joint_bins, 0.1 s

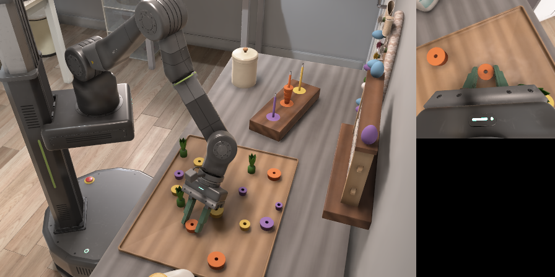R joints 50 62 78 -48 50 -57, 307 -564 24, -43 -38 -82, -67 75 0, 35. Torso joints 412. Base. Camera 229 -1293 934, 13 76 -64, 98 -18 -1

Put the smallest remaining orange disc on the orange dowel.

128 124 129 130 131 125 0 128 128 128 128
